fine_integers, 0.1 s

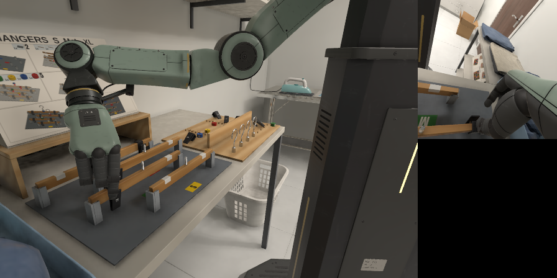R -143 547 88, 1 2 -100, -86 -51 -2, 15, tips 21 33 148, 21 81 150, 8 52 89, -13 49 79. Base. Camera -545 335 346, 93 3 -36, 3 -100 2
-14347,54735,8770,-27082,15470,-65,1490,2084,3260,14827,2054,8101,15020,792,5219,8937,-1341,4895,7936,0,0,0

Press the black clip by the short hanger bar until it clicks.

-14407,54491,7659,-27265,15591,37,1894,1884,2860,14927,2055,8301,15020,826,5198,8969,-1339,4894,7946,-2,-1,0
